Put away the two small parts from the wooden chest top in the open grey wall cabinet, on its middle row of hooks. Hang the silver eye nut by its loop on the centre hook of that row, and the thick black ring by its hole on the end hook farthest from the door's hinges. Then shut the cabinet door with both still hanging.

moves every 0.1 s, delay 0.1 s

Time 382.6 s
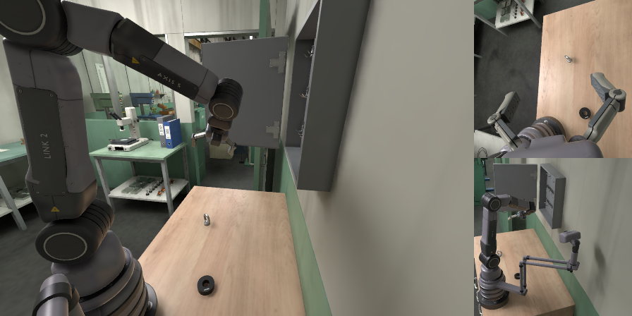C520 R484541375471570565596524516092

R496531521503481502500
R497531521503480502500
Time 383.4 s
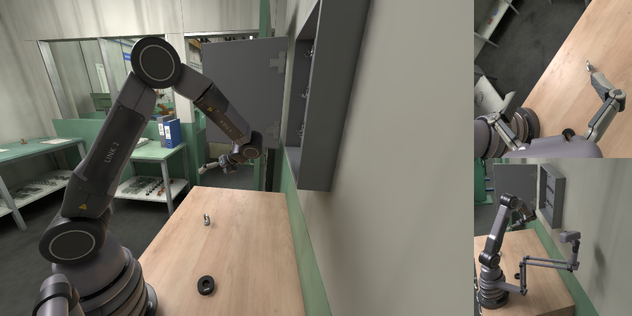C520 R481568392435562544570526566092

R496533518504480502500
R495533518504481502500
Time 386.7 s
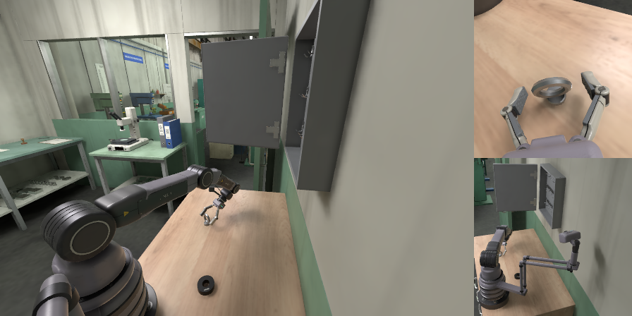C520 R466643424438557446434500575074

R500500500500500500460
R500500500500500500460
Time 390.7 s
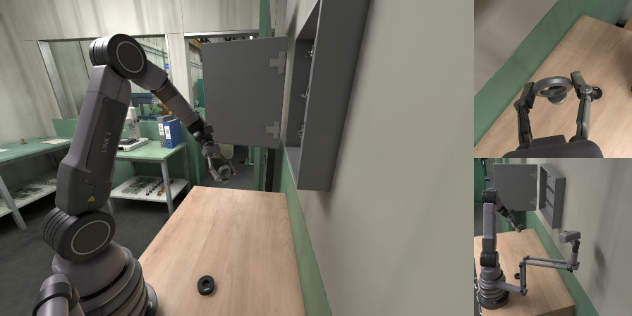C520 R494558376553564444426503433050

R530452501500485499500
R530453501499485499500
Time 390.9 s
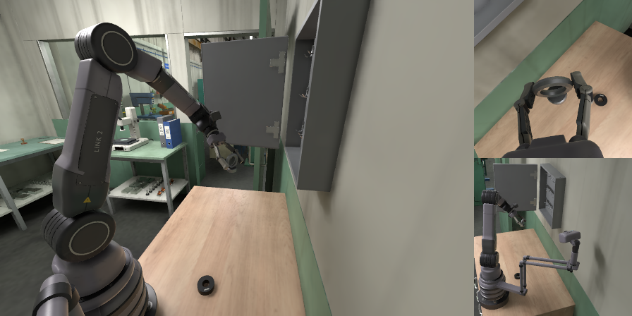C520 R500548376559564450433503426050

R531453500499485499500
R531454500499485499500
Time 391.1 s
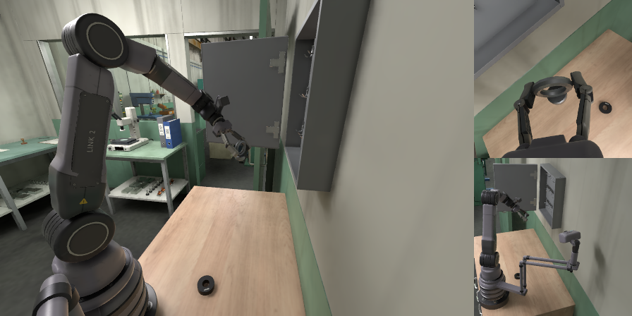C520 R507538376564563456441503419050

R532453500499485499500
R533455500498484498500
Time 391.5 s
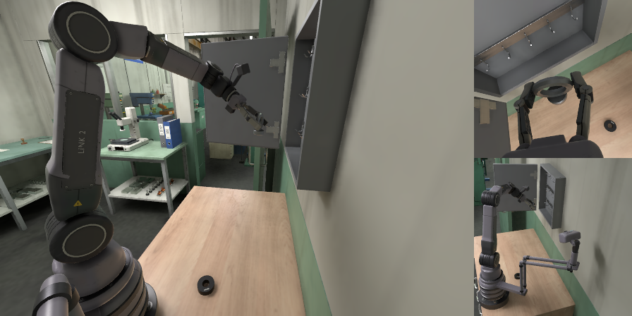C520 R520519376573562470460502408050

R531468498498485497500
R527478498498487498500
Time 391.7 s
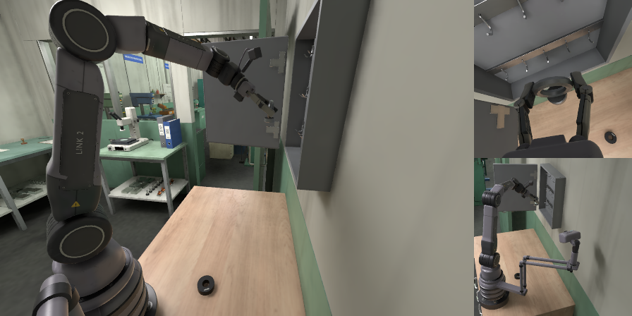C520 R527511376577560478472502404050

R523485498498489499500
R514492499499494499500
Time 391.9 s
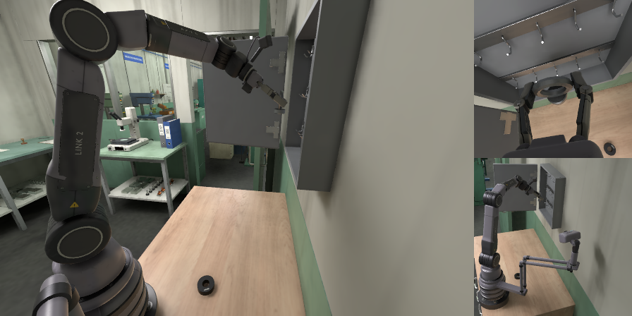C520 R533505375580559485481501402050

hold
hold
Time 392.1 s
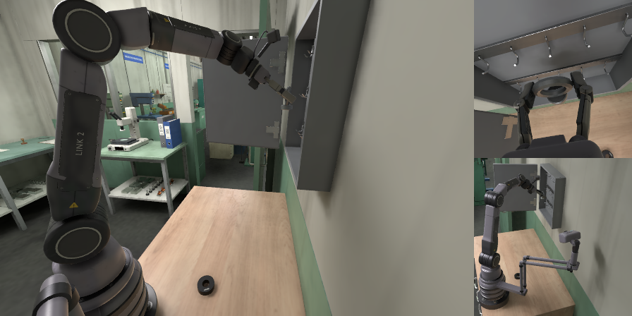C520 R536504375581558489486500401050

hold
hold
R507499497
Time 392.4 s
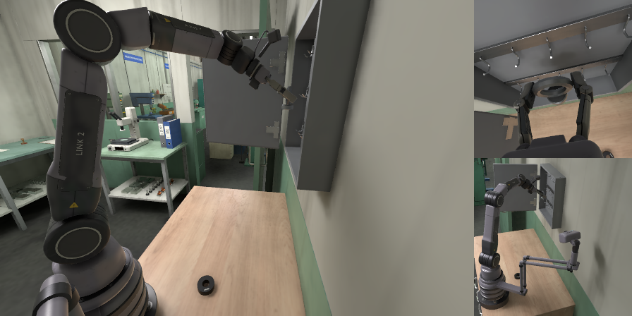C520 R536504375581558489486500401050

R515499494499501499500
R520500493
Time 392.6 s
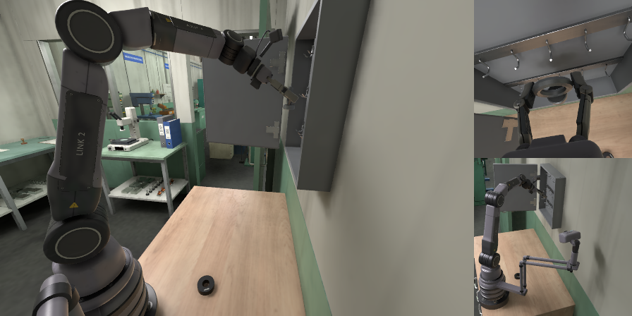C520 R538503375581558489486500401050

R520500495
R519501497
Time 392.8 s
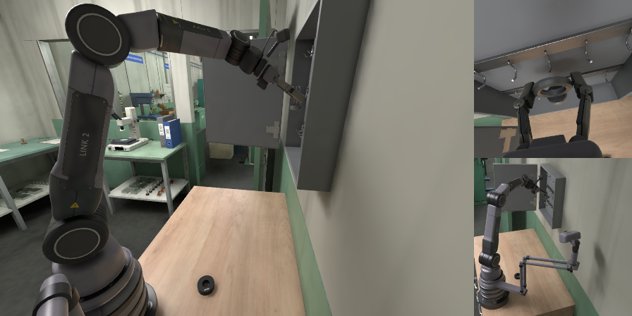C520 R543504373581557488485499401050

R516502498
R512504498
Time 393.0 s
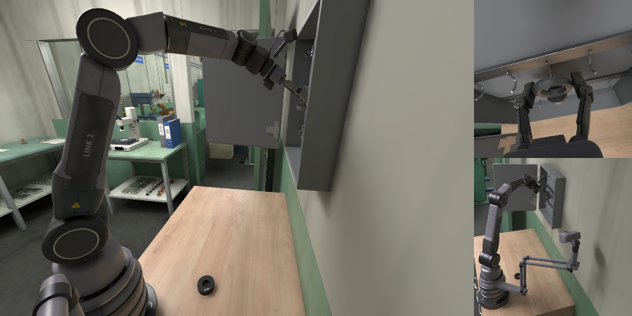C520 R546504373581557488485499401050

R509505498
R505505499
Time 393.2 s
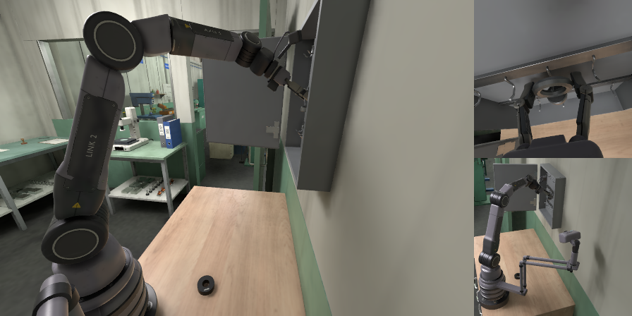C520 R549505372581557487485499401050

R503505500
R501504500
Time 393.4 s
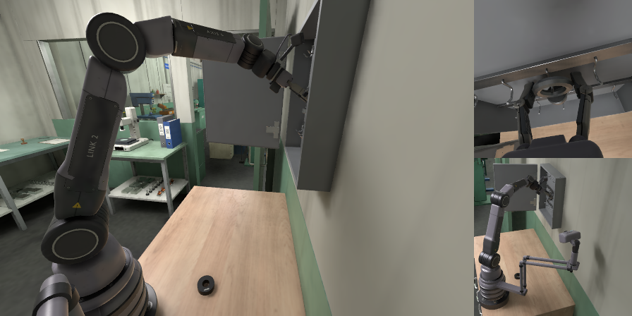C520 R550506372581557488485499401050

hold
hold
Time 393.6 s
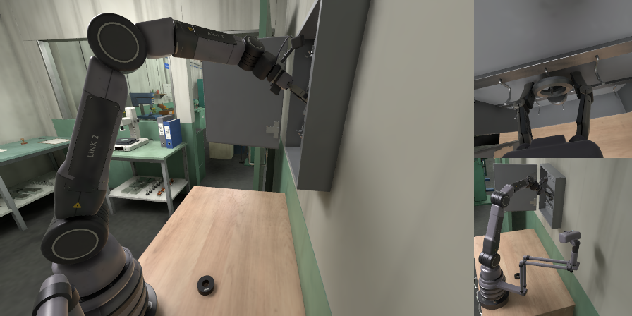C520 R550507372581557487485499401050

R500500500
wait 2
R500500500500500500521
hold
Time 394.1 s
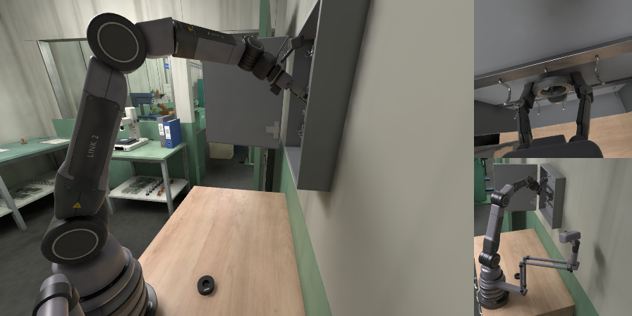C520 R550507372581557488485499401050

hold
hold
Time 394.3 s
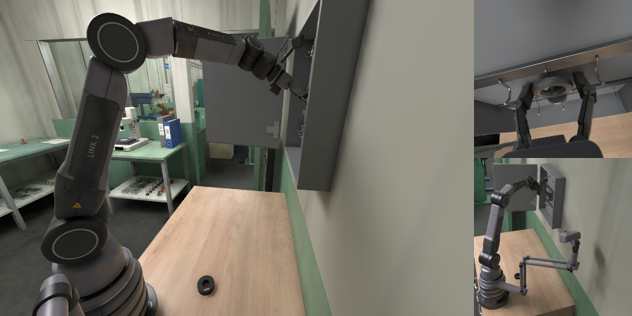C520 R550507372581557488485499401059

hold
hold
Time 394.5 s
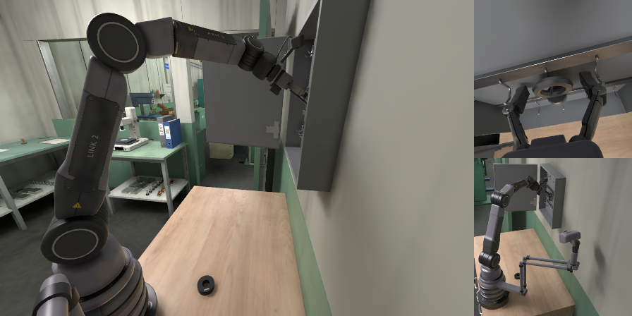C520 R550507372581557488485499401071

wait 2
R486501502
R471503504500500501500
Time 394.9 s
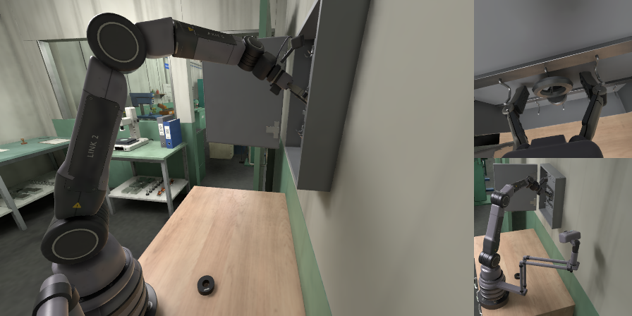C520 R550507372581557487485499401071

R460511505501503502500
R458524504502506502500
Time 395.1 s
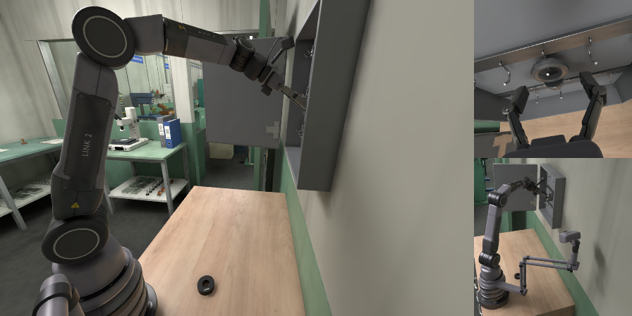C520 R542508373581557487485499401071

R461536502503507503500
R466544499503507504522
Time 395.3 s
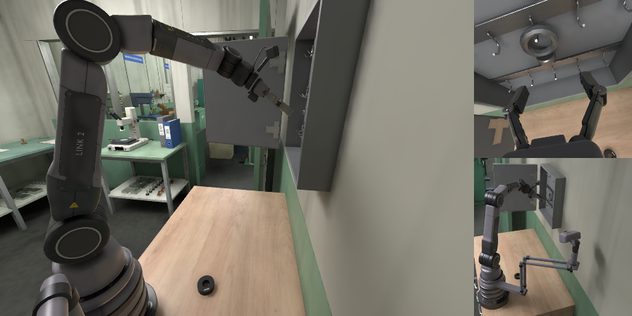C520 R534514374580559485480501402071

R471548498502507504500
R473550498502507504500
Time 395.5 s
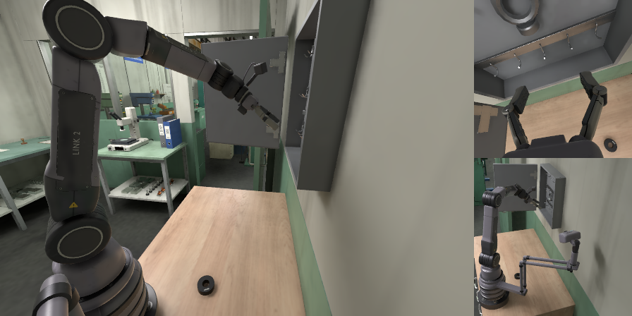C520 R527523373577561482476502403073

R475551497502506504500
R476552496502506504500
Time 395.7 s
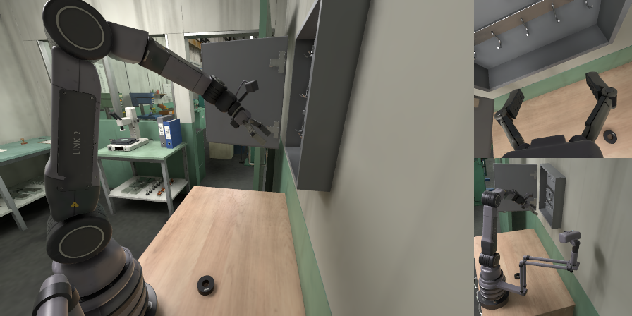C520 R522534373575563479471503404087

R477552496502506504500
R477551496502506504500
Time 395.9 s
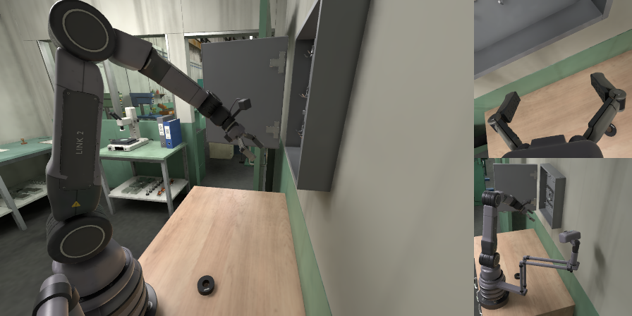C520 R517545372572565477467503406092

R477551495502506504500
R476551495502506504500
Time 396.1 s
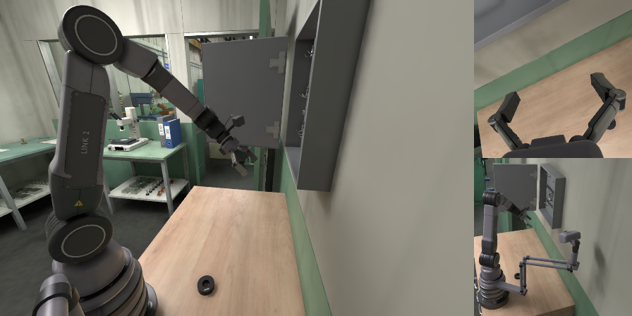C520 R512555371569568475463504407092

R476551495502506505500
R476551495502506505500
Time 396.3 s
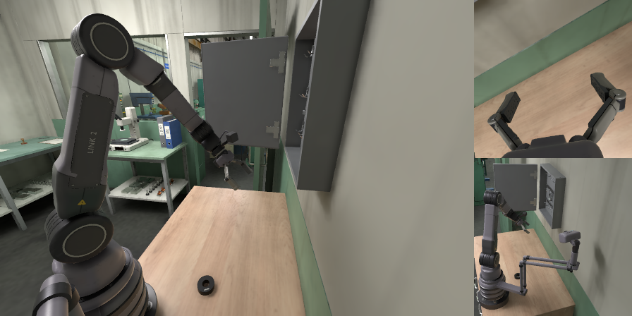C520 R507566370566570473459504409092

R476551493502506504500
R475550493502506504500
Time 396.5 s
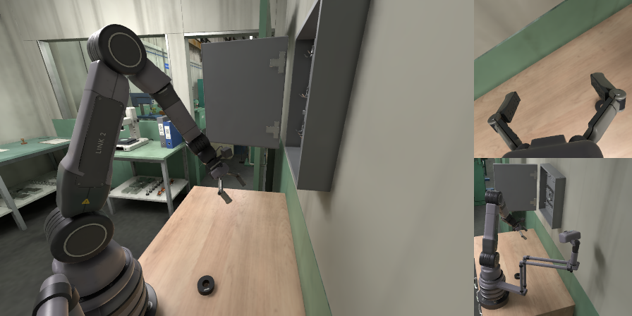C520 R502577369563572471455504411092

R475550493502506505500
R475550493502507505500
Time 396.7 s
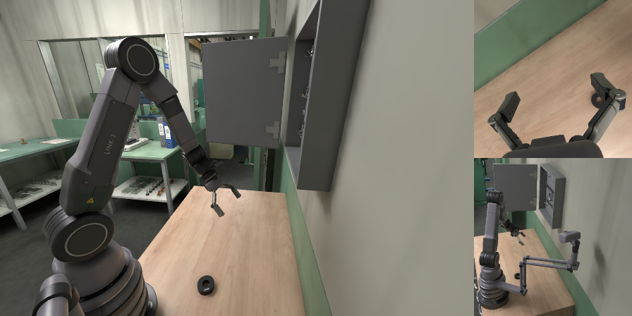C520 R497587368560574470452503413092

R475549492503507505500
R474549491503506505500
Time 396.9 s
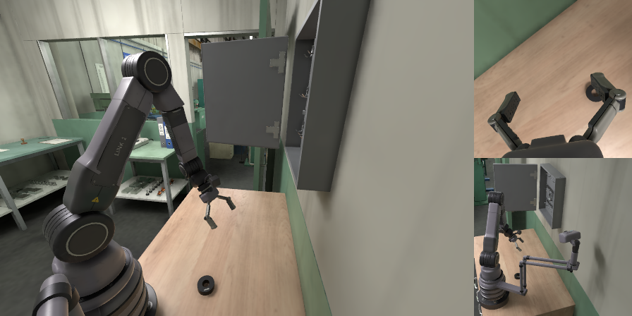C520 R492598366556577468447503415092

R473549490502506506500
R474548490502507506500
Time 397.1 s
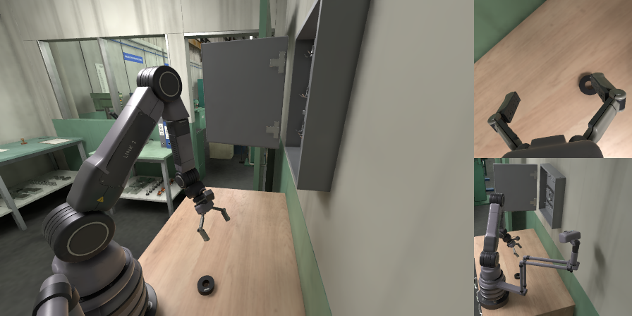C520 R487608364551579468444503417092

R475546489502507506500
R477543488503506506500
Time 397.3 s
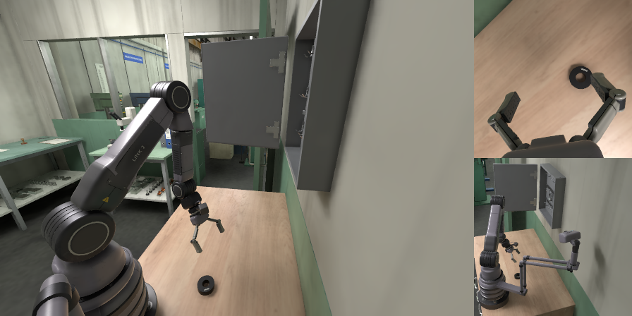C520 R481618362546582466440501420092

R480536487503505505500
R484531487503505504500
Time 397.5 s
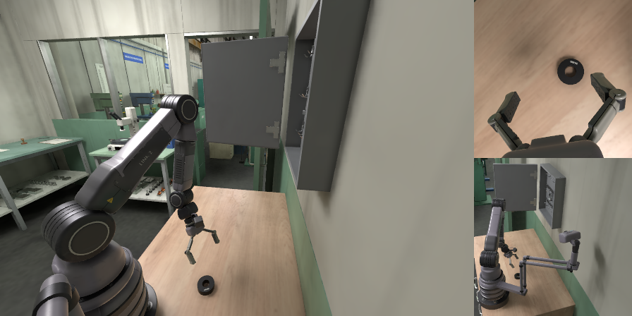C520 R477627360542585466437500422092

R489525488503504503500
R493519490502503503500
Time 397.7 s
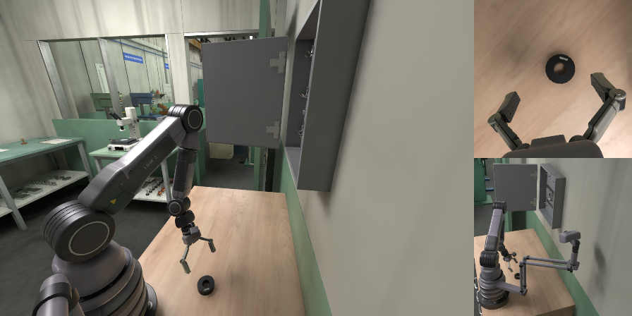C520 R474633357538586467435500424092

R497511494
R499504498501501500500
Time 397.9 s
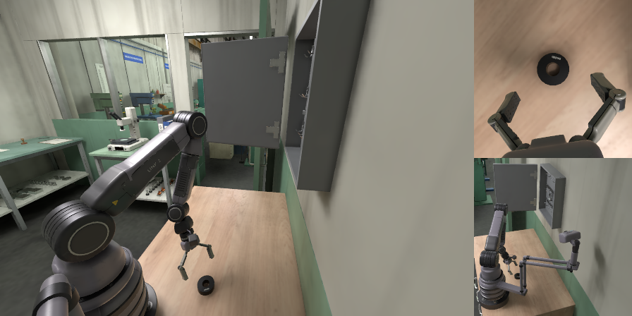C520 R472637355536587467433499426092

hold
hold
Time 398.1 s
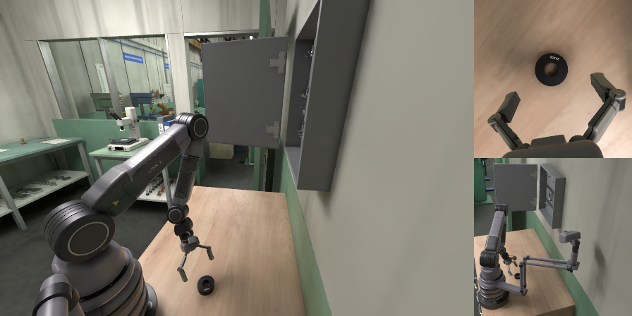C520 R472637355536587468433500426092

R504508497
R508517494500500500485
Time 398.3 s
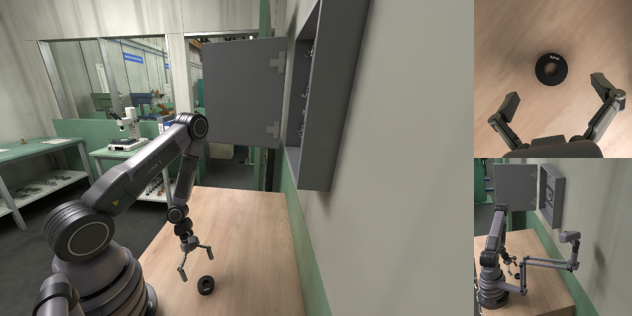C520 R472637355536587468433500426092

R509521493
R508519494500501500500
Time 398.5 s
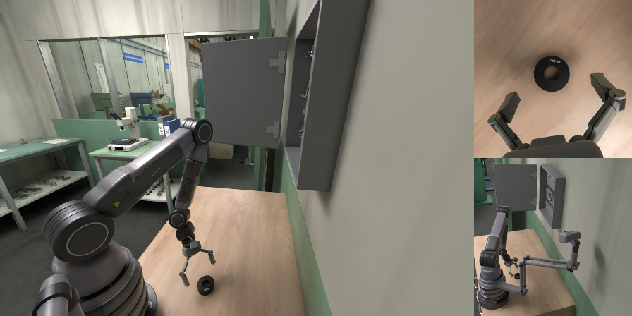C520 R474642354536587468433500426091

R506516495
R504512496
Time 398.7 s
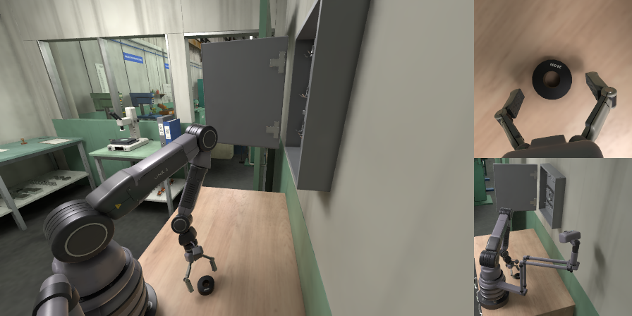C520 R476645352536587467432500426079

R502506497
R501502499
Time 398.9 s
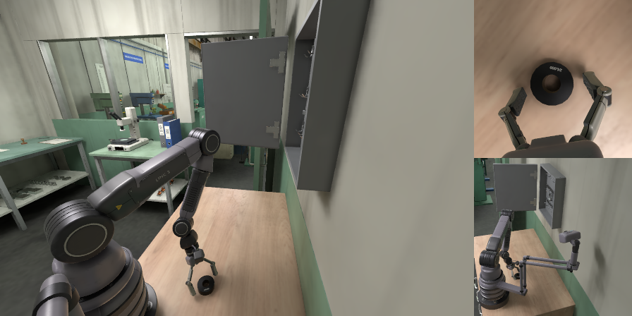C520 R477648351536587467432500426077

hold
R500500500500500500460
R500500500500500500460
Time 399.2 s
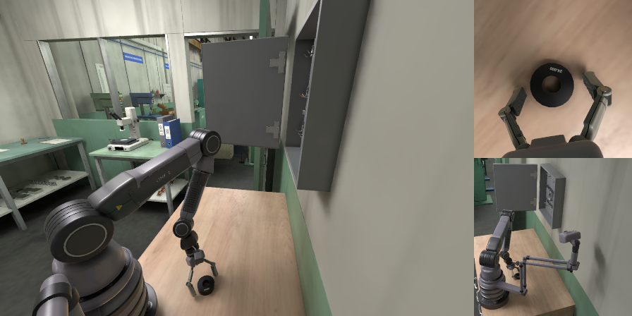C520 R477648351536587467432500426077

R500500500500500500460
R500500500500500500460
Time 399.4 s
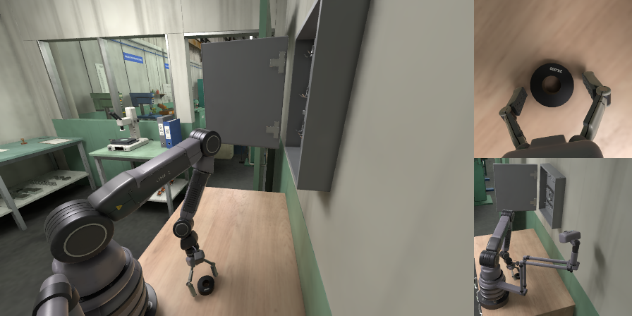C520 R477648351536587467432500426074

R500500500500500500460
R500500500500500500460
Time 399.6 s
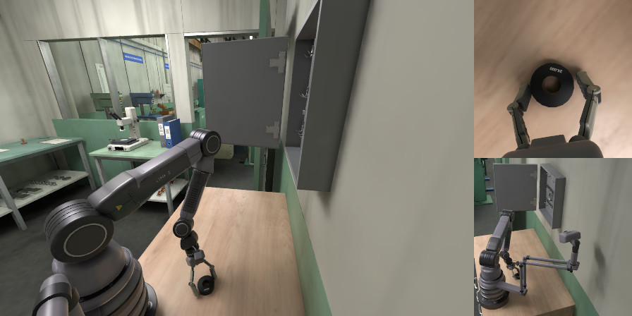C520 R477648351536587467432500426059

R500500500500500500490
R500500500500500500490
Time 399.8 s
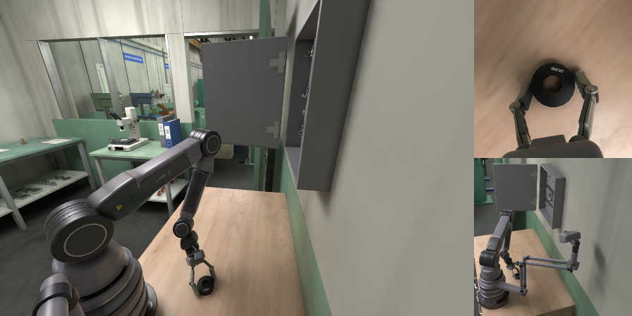C520 R477648351536587467432500426059

R500500500500500500490
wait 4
R505487502500502496500
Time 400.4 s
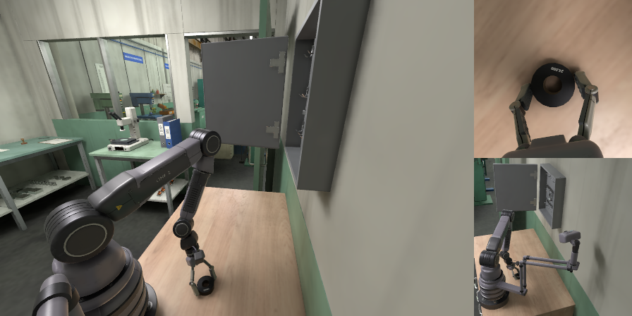C520 R477648351536587467432500426058

R510474505501505491500
R517461507502508487500
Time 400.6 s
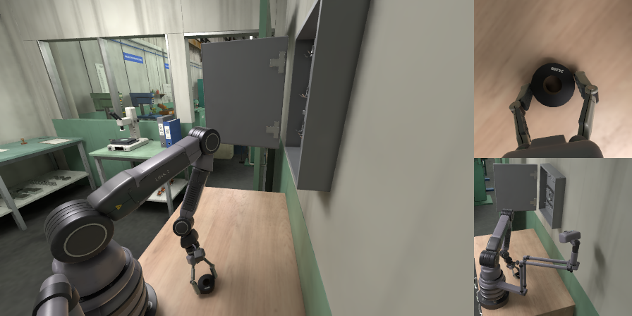C520 R478645352538586467431503428058

R522454508503509484500
R525450509504509482500
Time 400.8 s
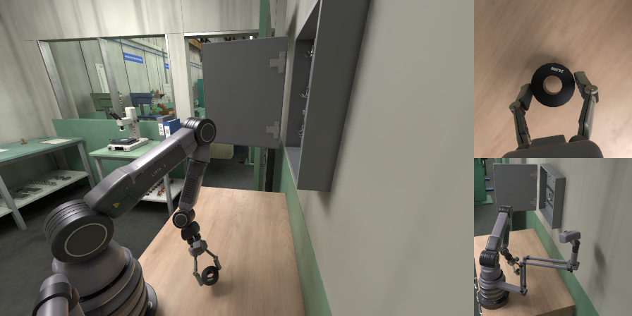C520 R482636353545583466427511432058

R525449509504509482500
R525447507504508483500
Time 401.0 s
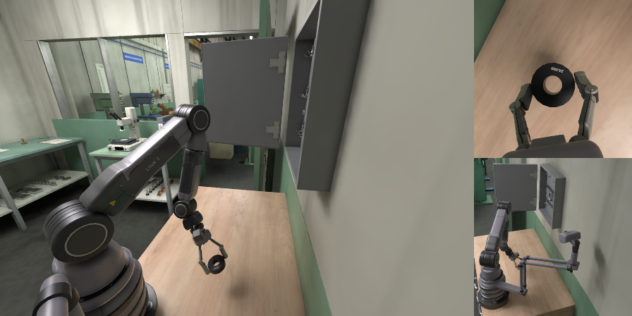C520 R487626355553577465425523438058

R524446505505507483500
R522446502505507483500
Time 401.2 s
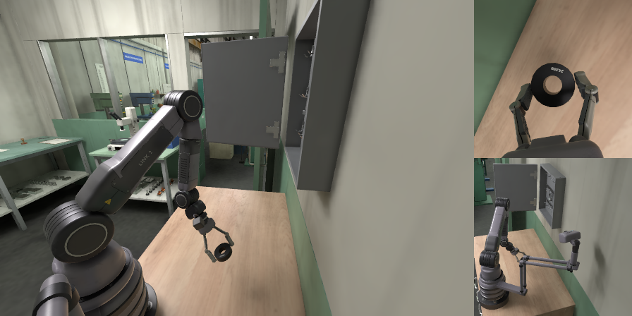C520 R492614357560572464425534443058

R521445501505507483500
R520444500505507483500
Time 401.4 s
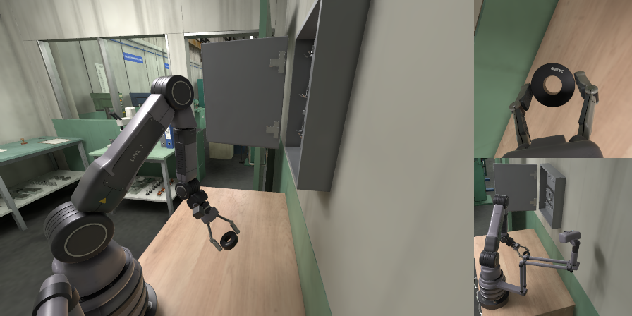C520 R497603357566566464427545448058

R519444500505507483500
R517444499505506483500
